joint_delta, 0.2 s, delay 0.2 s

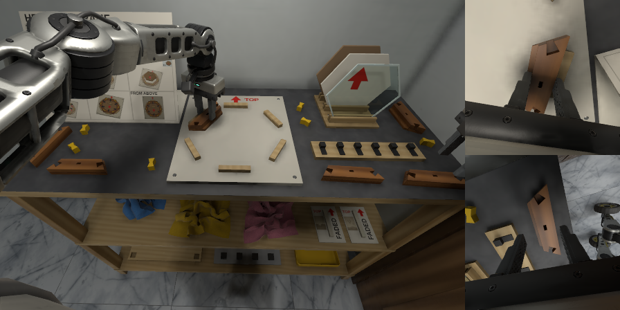R joints 79 49 -79 63 -98 89 -85, 542 -383 75, 0 0 -100, -99 -15 0, 52. L joints 90 16 -118 36 -67 74 0, 613 228 39, 0 0 -100, 29 96 0, 33. Torso joints 413. Base. Camera 116 19 444, 65 16 -74, 25 -97 0

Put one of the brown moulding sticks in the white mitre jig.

R454496491506492453506500 L500501499502499498501490
